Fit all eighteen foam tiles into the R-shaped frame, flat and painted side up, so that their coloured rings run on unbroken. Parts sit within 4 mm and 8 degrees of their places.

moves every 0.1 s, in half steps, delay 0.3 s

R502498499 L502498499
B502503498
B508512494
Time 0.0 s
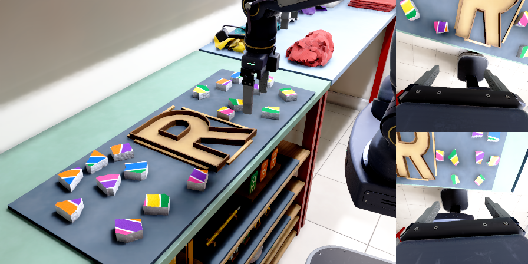C532 R566595547500600500542500591110e644529549 L532618465500600500542500591110e583529412

B515523489
R496500495 L496502495 B522534484
B527542480
B532549476
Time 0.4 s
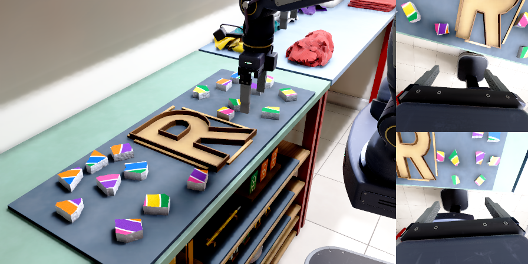C532 R565595547500600500543500590110e643530548 L530617465500600500543500590110e580529412

B533550474
B532550475
B530546477
B527541479
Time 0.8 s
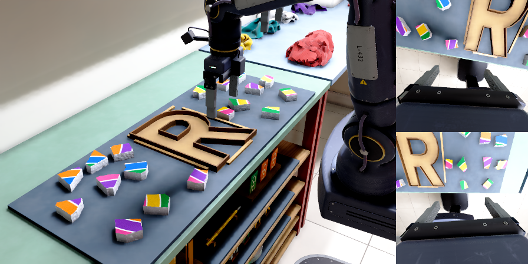C532 R550595539500600500549500587110e630530537 L510618459500600500549500587110e559529404

B521533484
B514523489
B507511495
hold
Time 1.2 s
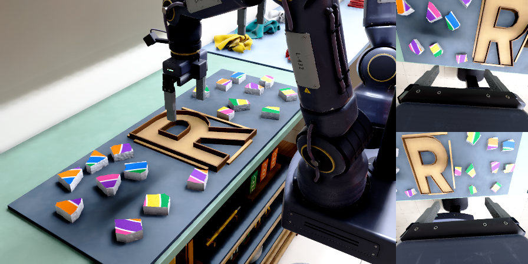C532 R536595534500600500554500584110e614529525 L491618457500600500554500584110e535529398

hold
hold
hold
hold
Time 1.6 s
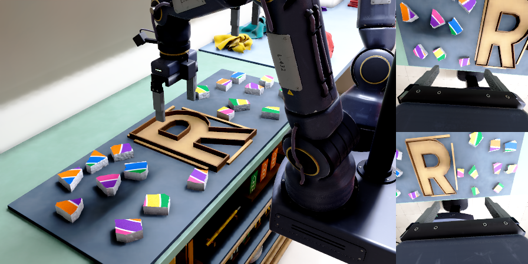C532 R532595532500600500556500583110e610529522 L486617456500600500556500583110e527529396

hold
hold
R501508502500502500500 L500500497500502500500
R502522506500508500500 L496504495500504500500
R503560516500520500500 L485514492500510500500
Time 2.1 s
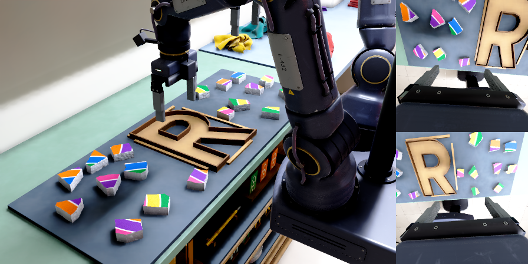C532 R532595532500600500556500583110e609529522 L486618456500600500555500583110e527529396

R504596526500532500500 L476524487500516500500
R503624534500542500500 L470530483501520502500
R504634536501546502500 L468530480501522502500
R505618530501542502500 L472524482500520500500
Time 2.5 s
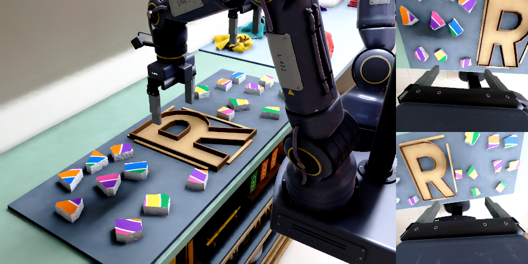C532 R532605535500600500564500577110e608530523 L483620455500600500560500580110e526530397

R505592525501532502500 L477516485500516500500
R503560516501522502500 L488512489500510500500
R502528509 L495510494498506501500
R501508502500502500500 L500506497
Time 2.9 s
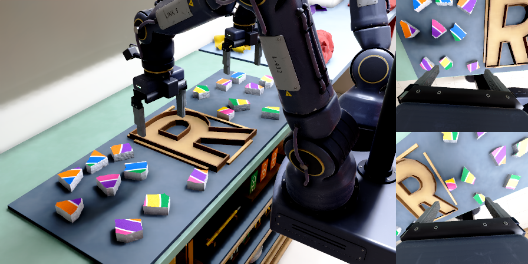C532 R533631542501600500585500553110e600533527 L476626451500600500571500570110e522531398

hold
R502498499
hold
hold
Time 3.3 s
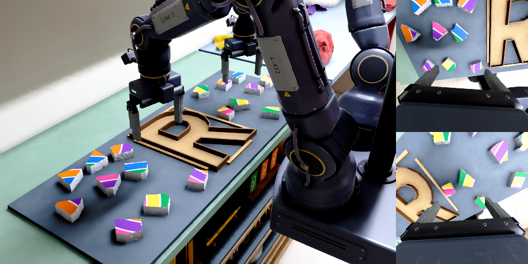C532 R533638544500600500588500547110e596534530 L475628450500600500574500567110e521532399

hold
R503498497
L503498497
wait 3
R502476506 L498478501500498500500
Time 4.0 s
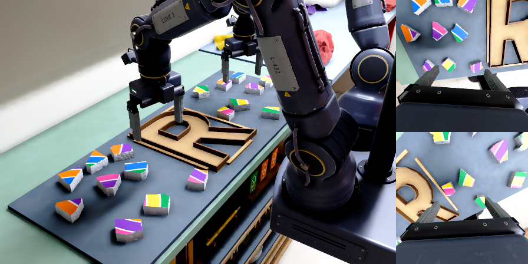C532 R533637544500600500588500547110e596534529 L475628450500600500574500567110e521532399

R504456515500502500500 L490460503503496500500
R505464540501506502500 L467470510503490500500
R504482570500508500500 L442490518500484500500
R501496591498510501500 L423500526499480498500
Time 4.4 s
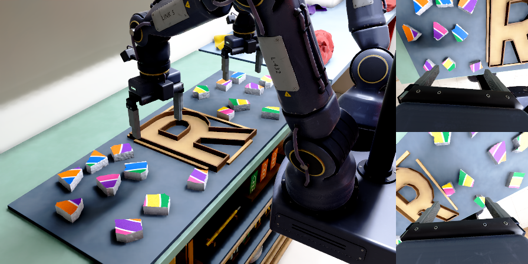C532 R533634545500600500588500547110e597534529 L475625451500600500574500568110e522531399

R503500602500510500500 L415500530500476500500
R505498605500512500500 L412498530500476503500
R506498600500512500500 L414498528498476501500
R506504603501512502500 L413502527500476500500
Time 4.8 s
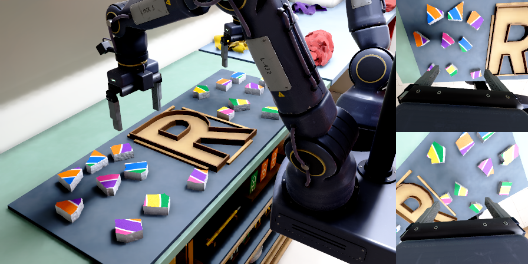C532 R533631561500600500591500541110e598535531 L461622455501600500564499577110e515534404

R504510601501510502500 L415510527501476502500
R504516588502510499500 L426516524501478502500
R503520568502508499500 L442520518501484502500
R501518541 L464520510501490502500
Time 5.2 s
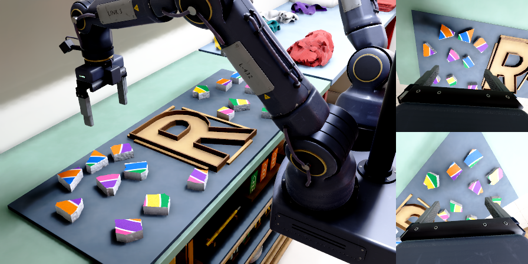C532 R534631581500600499594501534110e593541539 L444623461501600500551500586110e503542415

R503512519501502502500 L485514504
R504506505
L502500499
hold
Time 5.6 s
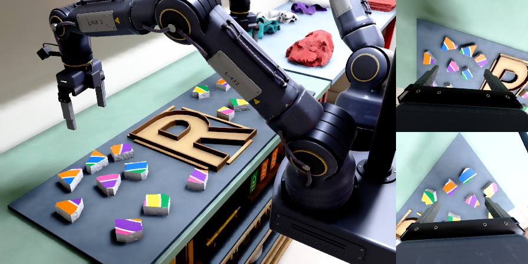C532 R534636596500600499596500529110e588548546 L430627465500600500540499592110e495551423

R499498498
hold
R500498497500500500460 L502500499500500500461
R500504497500504500460 L507504499500504500500
R497512497500512500460 L517516499500512500500
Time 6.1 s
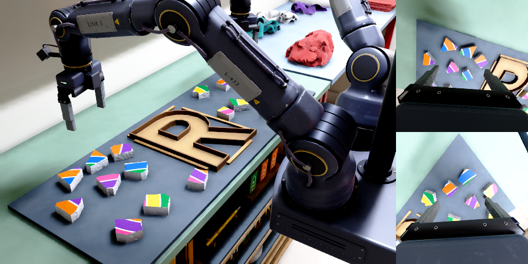C532 R535636597500600500596500528110e588549547 L430628465500600501540500592110e495552423

R486534493500532500500 L538546502498534501500
R473556489500552500460 L561576504498554501500
R460576487500566500466 L578598505500570500500
R457580487501572502500 L585608504502576499500
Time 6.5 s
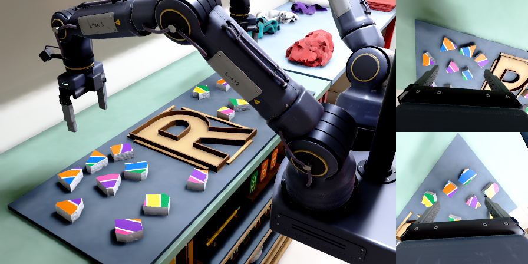C532 R534638597500600500597500524103e587549547 L432630466500600500544500590109e495551422

R463572487501564502500 L579598504500570500500
R471554491500552500500 L565576503500556500500
R482534494500534500500e475526505 L541546502500534500500
R492518496501516502500 L518522500500516500500
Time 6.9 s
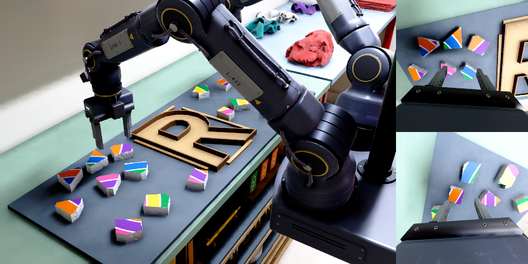C532 R526653594500600500598500479055e577556548 L447650467500600500580500559071e495550420

R497506497501506502500 L507506499500506500500
hold
hold
hold
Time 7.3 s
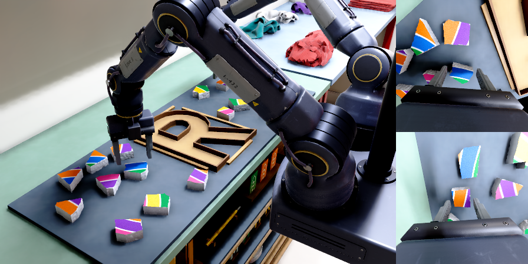C532 R522661593500600500588500453055e571561548 L456661467500600500594501534071e494552421

hold
L502500499
L502504499
L502508499
L502510499
L502510499
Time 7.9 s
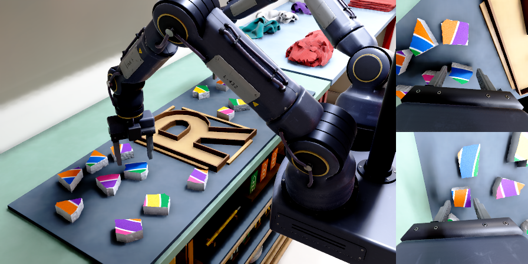C532 R521662593500600500588500453055e571561548 L456662467500600500594500533071e494552421

L502510499
L502508499
L502506499
hold
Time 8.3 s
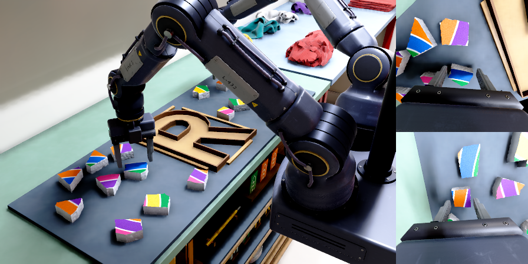C532 R521662593500600500588500453055e571561548 L456664467500600500594500533071e493553421

hold
L502498499502500499480
hold
hold
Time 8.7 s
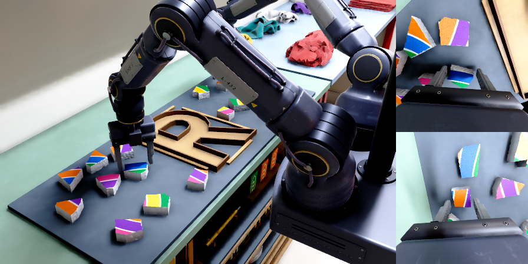C532 R521662593500600500588500453055e571561548 L456665467500600500594500533071e493554422

hold
hold
hold
hold
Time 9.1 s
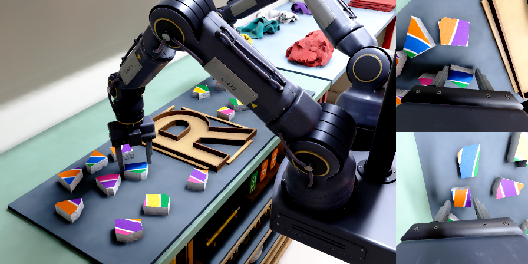C532 R521662593500600500588500453055e571561548 L456665467500600500594499533064e492554422

hold
L502476499
L502454499
L505442503498500501500
L513444512
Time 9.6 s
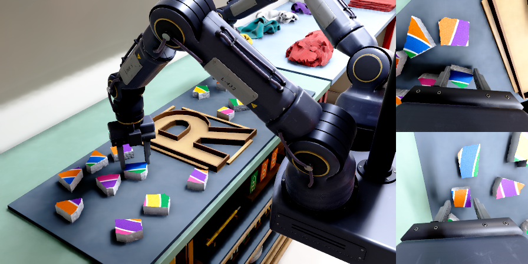C532 R521662593500600500588500453055e571561548 L456665467501600500594499533055e492554422

L530456538
L546474561
L562488579
L565496586
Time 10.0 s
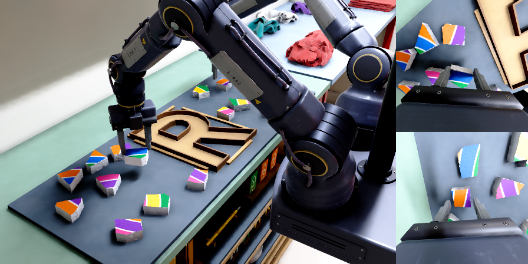C532 R521662593500600500588500453055e571561548 L458653470500600500594500533055e497549420

L568498589
L571500590502502499500
L571500590
L567500588
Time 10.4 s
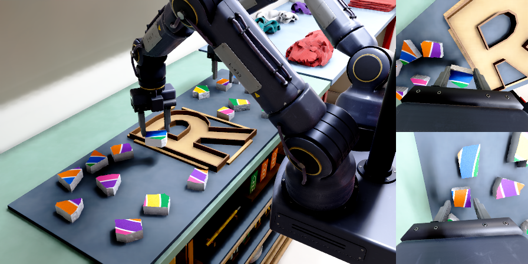C532 R521662593500600500588500453055e571561548 L471651487500600499594500533055e501548429

L568504589
L567508588e519528565
L556516573501502502500
L545520556
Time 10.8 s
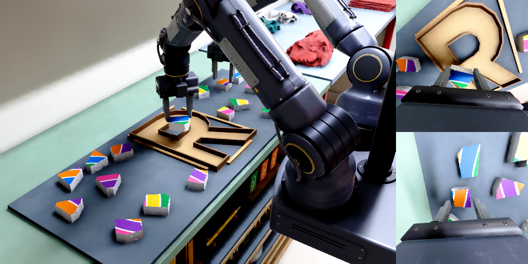C532 R521662593500600500588500453055e571561548 L486651507500600500595500533055e505550442

L528520534
L513514515
L504506505
hold
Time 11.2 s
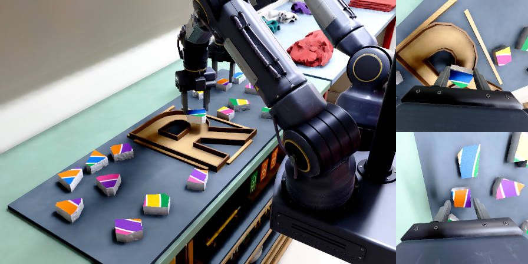C532 R522662593500600500588500453055e571561548 L497655522500600500595500532055e510556455

hold
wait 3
L499498496
hold
hold
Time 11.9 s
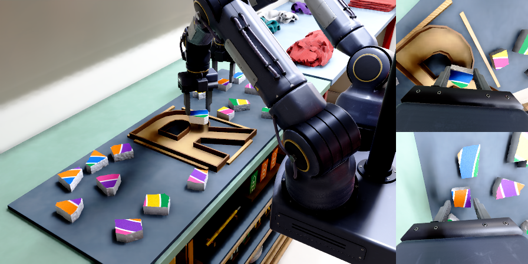C532 R522662593500600500588500453055e571561548 L498657524500600500595500532055e510557458

hold
R503500497 L500502497
R503502497 L500506497
R502504499 L502510496
R500506497 L502510496
R500508497 L500510497
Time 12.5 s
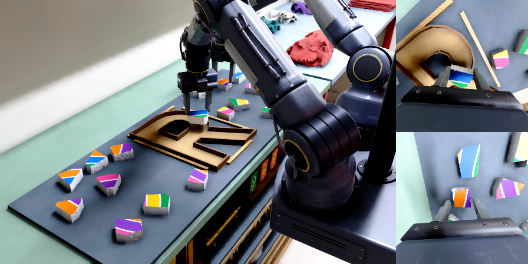C532 R522662593500600500588500453055e571561548 L498657524500600500595500532055e510557457

R500510497 L500508497
R502510499 L500508497
R502506499 L500508497
L500508497
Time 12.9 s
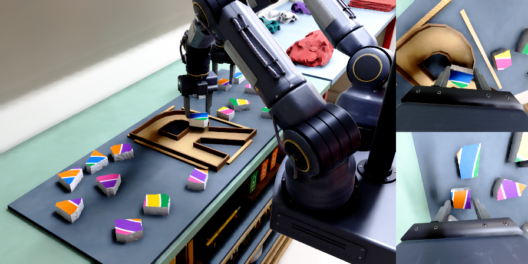C532 R522664593500600500588500453055e571562549 L498660523500600500595500532055e510558458

R500496497 L500498497
hold
hold
R500496497
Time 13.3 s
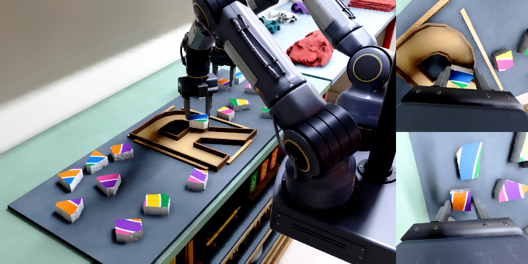C532 R522665593500600500588500453055e570563549 L498661523499600500595501532055e510559459

hold
hold
L500496497
R500500497 L500492497
L503490497
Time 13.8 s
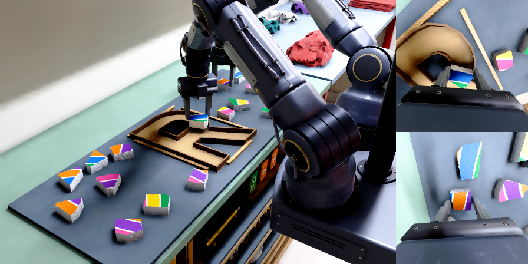C532 R522665593500600500588500453055e570562549 L498661523500600500595500532055e510559458

L506494498
R500498497
L502502496
L502504496
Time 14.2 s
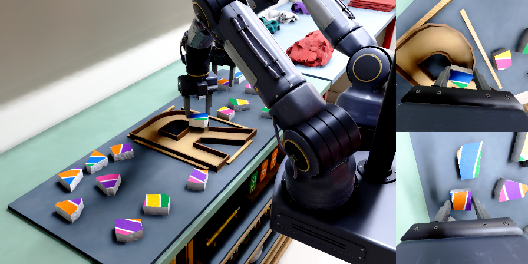C532 R522665593500600500588500453055e570562549 L498659523500600500595500532055e510558458

R500498497 L502506496
L500506497
L500508497
R500498497502500499484 L500508497
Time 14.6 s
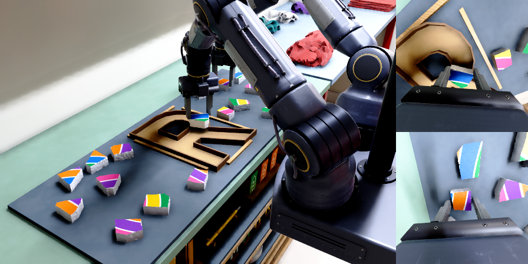C532 R522665593500600500588500453055e570563549 L499660523500600500595500532055e510558458

L500508497
L499510498
L500510500
L500508500
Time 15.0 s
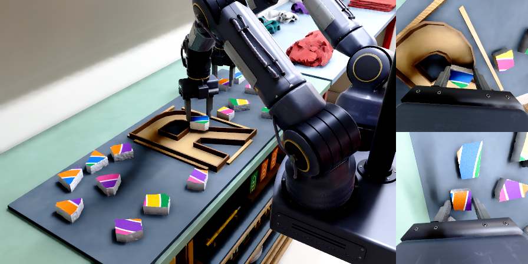C532 R521665593500600500588500453055e570563549 L499662523500600500595500532055e510559459

L500504497
L500500497502500499510
R500498497500500500495 L500498497502500499509
L500498497500500500500
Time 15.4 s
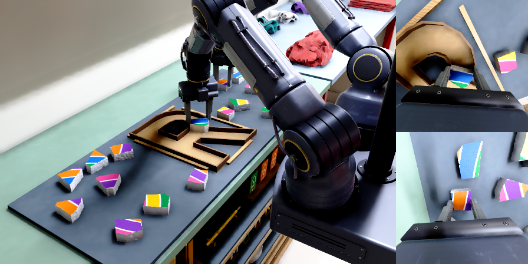C532 R522665593500600500588500453043e570563549 L498664523500600500595500532055e510560460

hold
hold
hold
hold
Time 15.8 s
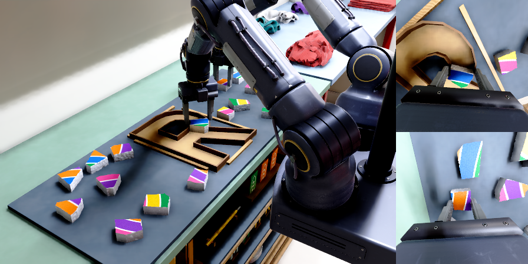C532 R521665593500600500588500453043e570563549 L498664523500600500595500532065e509560460

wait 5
R500474497 L502476499
R499452496 L500456497500500500503
R496440493501496502500 L498456494
R491444484500486500500 L491470489500498500500
R476456465500466500500 L473484478500494500500
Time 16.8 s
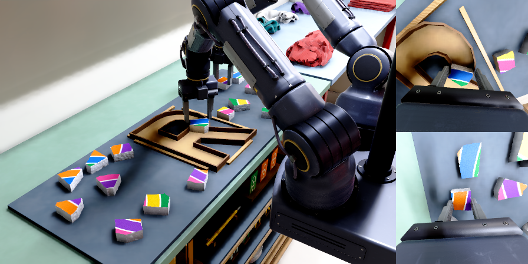C532 R521662593500600500588500453043e570562548 L498661524500600500595500532064e510560459

R459474446500446500500 L456494464500490500500
R448488429500428500500 L441500453500486500500
R444496424500420500500 L439500450500486500500
R441498419500416500500 L435500448500486500500
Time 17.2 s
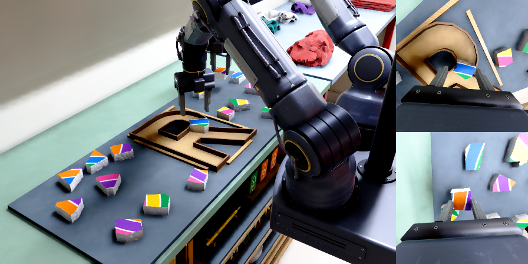C532 R518652588500600500595501470043e572556545 L494656520500600500594500535067e509556455

R441498419500418500500 L436498446500486500500
R441498421500420500500 L438498448500486500500
R441498421500418500500 L438500448500484500500
R440498420500416500500 L435498448500484500500
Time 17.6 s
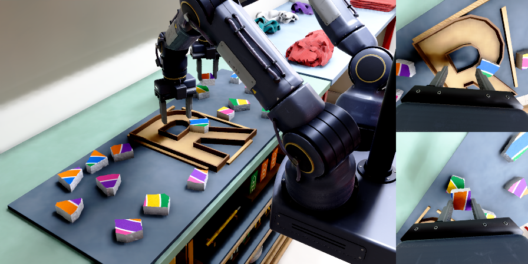C532 R505651572500600500596500529043e568556541 L480656510500600500590500545067e504555448

R440500420500418500500 L435498448500486500500
R440498420500416500500 L435498448500486500500
R441498421500416500500 L436500449500486500500
R441498421501418502500 L436498449501486502500
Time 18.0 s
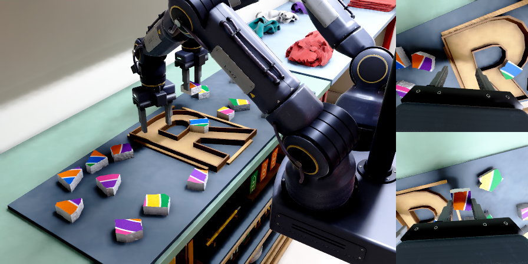C532 R493651557500600500567500574043e562558538 L468656500501600500585499553067e499555441

R440500420501418502500 L438498448500484503500
R443500423500418500500 L438498448498484501500
R443500423500418500500 L439500450500486500500
R441504421500416500500 L436506449500486500500
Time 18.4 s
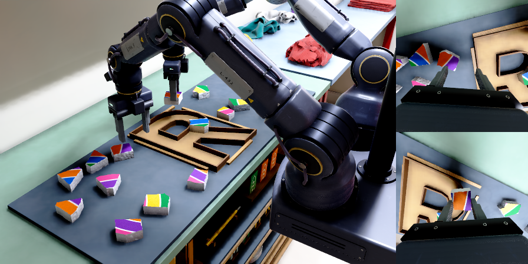C532 R478651538500600500502500600043e553564533 L452656488500600501577499563067e495557435

R444508422500418500500 L437510451500486500500
R450516432498428501500 L445518457500488500500
R462520449500444503500 L459522467500490500500
R480518470501466502500 L478518480
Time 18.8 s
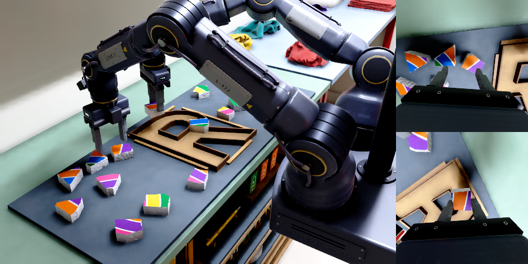C532 R465652521501600500443500582043e543572525 L438657477501600500570500571067e490560431

R493514485500484500500 L492512491498496501500
L499504498500498503500
R502500499
R503498500 L503498500
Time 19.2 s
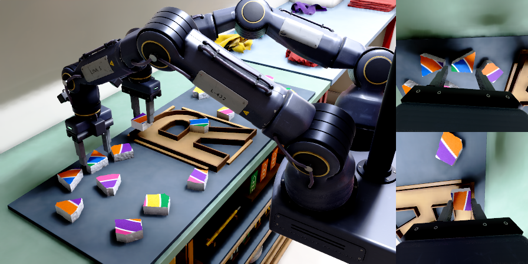C532 R458656511500600500419500558043e535582516 L430661471501600500566499575067e486566429

hold
hold
hold
R504498502 L504498502
R505498503 L505498503
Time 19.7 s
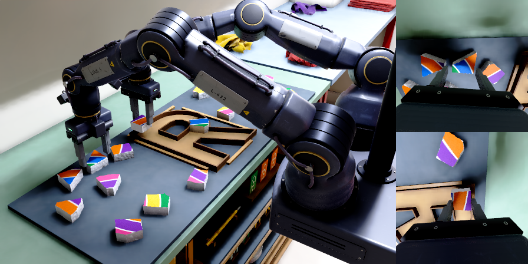C532 R457657511500600500417500556043e534583515 L429662470500600500565500576067e485566429

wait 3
R503500500
R503504500 L503502500
R504508502 L504504502
R503510503 L504506499500502500500
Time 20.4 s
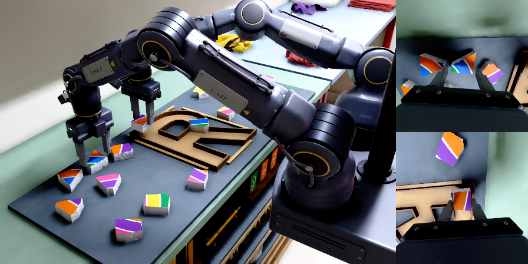C532 R458657511500600500417500556043e535583516 L430662471500600500565500576067e486566429

R503510503 L504508499
R503508500 L503510500
R504508499 L503508500
R503508500 L503506500
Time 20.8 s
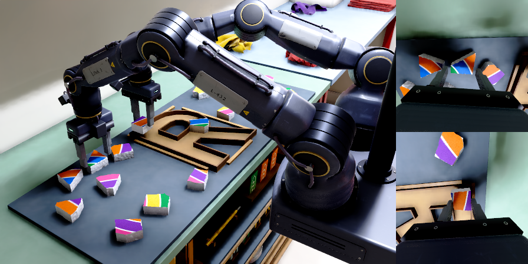C532 R458659511500600500417500556043e534584516 L430663471500600500566500576067e485566429

R503508500
R503508500 L503500500500500500484
R503510500
R502510499
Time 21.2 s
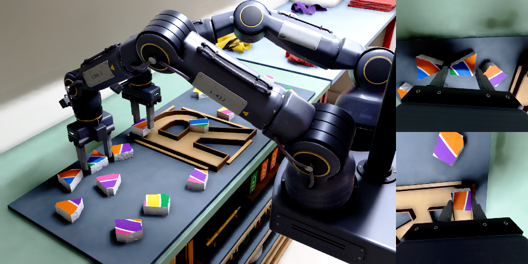C532 R458660511500600500417500556043e534585516 L430665471500600500566500575067e485568429

R500508500
R502506499501500502510
R503502500501500502509
hold
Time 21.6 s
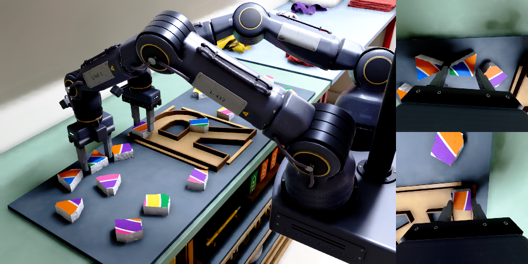C532 R457663511500600500417500556043e534586516 L430666471500600500566500575067e485568429

R503498500
hold
hold
hold
